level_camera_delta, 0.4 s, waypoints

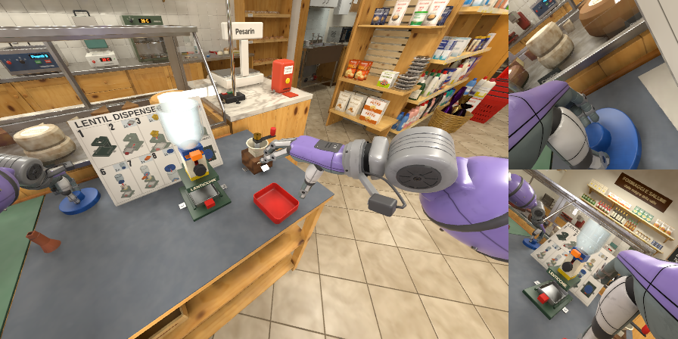R 67 265 280, -38 88 28, -70 -47 53, 96, tips 15 -12 123, 21 106 124, 4 106 125, -13 107 122. L -626 458 386, 0 100 0, 68 0 -73, 46, tips 15 -16 124, 23 -77 125, 6 -78 126, -10 -40 66. Base. Head 0 41. Camera 497, 0 66 75, 100 0 0

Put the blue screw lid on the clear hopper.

Rt500500500i500500500r500500500 L500500500500500500483t500492500i500509500m500511500r500500500 B500500500
